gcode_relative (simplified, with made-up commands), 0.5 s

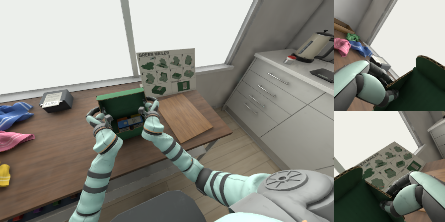R 587 -108 920, 91 39 -16, 39 -92 0, 0, tips 13 33 103, 17 46 104, 4 46 106. L 583 97 920, 92 -36 -16, -37 -93 0, 1, tips 13 -33 103, 18 -46 104, 4 -47 105. Base. Head -22 39. Camera 165 -31 1315, 60 -29 -75, -36 -93 7

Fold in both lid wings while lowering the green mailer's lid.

T1 G91 G1 X-31.5 Y-0.7 Z-39.1 A-1.6 B3.3 C-0.2 S0.0
T1 M100 (thumb) -0.5 -1.0 0.3
T1 M100 (index) 0.0 -1.1 -0.5
T1 M100 (middle) 0.0 -1.1 -0.9
T2 G91 G1 X-31.3 Y-0.6 Z-38.6 A1.5 B3.5 C0.3 S0.0
T2 M100 (middle) 0.2 1.7 -0.4
